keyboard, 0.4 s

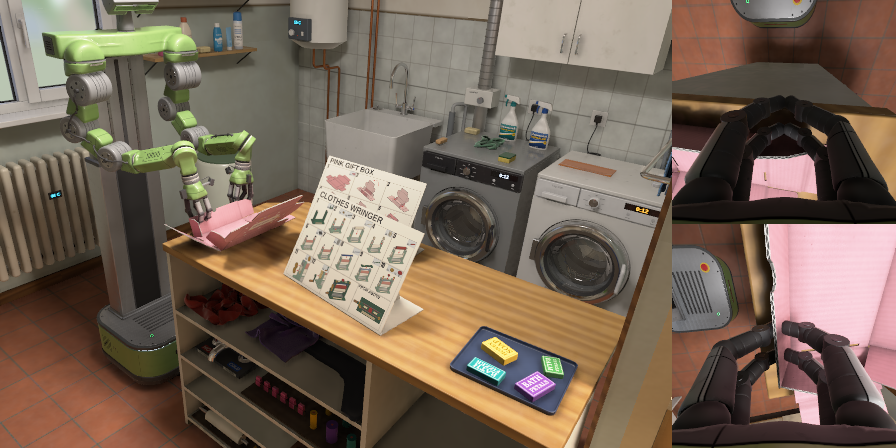R -462 839 1767, 17 98 -3, 75 -15 -65, 0, tips 19 -9 144, 18 4 143, -18 5 143, -18 -7 144. L -355 857 1958, -9 99 -11, 63 15 76, 0, tips 19 7 146, 18 -6 147, -18 -5 147, -18 7 146. Base. Camera 1739, 2 43 90, 100 -4 0

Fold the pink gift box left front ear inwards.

R> ring 0 1 -1 L> d44 r15 s21 k9 j7 index 0 -1 0 middle 0 -1 0 ring 0 1 0
